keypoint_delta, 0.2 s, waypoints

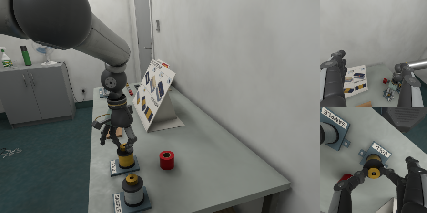R -145 386 586, 0 100 0, -81 0 58, 22, tips 0 -20 144, 23 81 144, 0 19 146, -23 86 142. L -319 -137 838, 98 15 -12, -12 -2 -99, 126, tips 0 76 145, 23 -74 147, 0 -74 147, -23 -74 147. Base. Camera 476, -2 39 92, 100 5 0

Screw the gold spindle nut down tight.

R502498504484500507518500499t500524488i500500500m500463480r500500500 L500500501500500500500500500 B500500500
